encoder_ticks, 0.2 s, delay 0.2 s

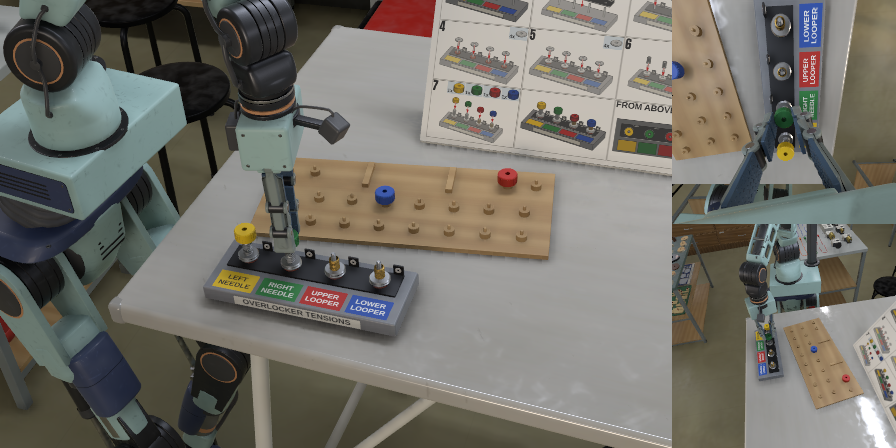R joints -17 19 -36 111 14 54 134, 448 -99 90, 0 0 -100, 35 -94 0, 25. Torso joints 397. Base. Camera 1003 -885 870, -40 66 -63, 88 46 -8
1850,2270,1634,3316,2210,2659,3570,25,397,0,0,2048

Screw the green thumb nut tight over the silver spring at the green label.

1831,2275,1611,3317,2223,2660,3680,16,397,0,0,2048
